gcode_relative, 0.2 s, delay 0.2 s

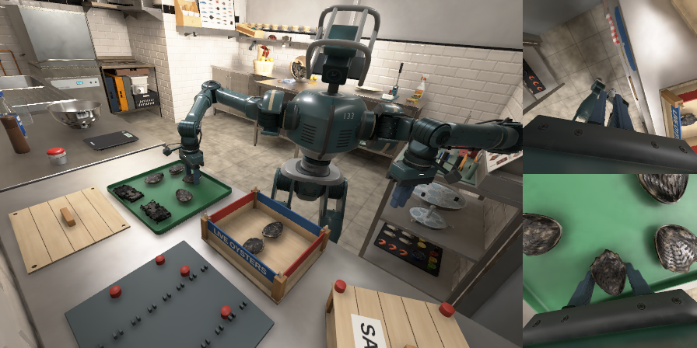R 214 -493 21, 1 0 -100, -60 -80 -1, 54. L 379 202 166, 1 0 -100, 44 -90 1, 14. Base. Camera 974 -116 543, -85 -11 -51, -17 98 8

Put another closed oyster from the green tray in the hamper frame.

T1 G91 G1 X0.6 Y1.2 Z26.1 A0.0 B0.0 C0.0 S48.0
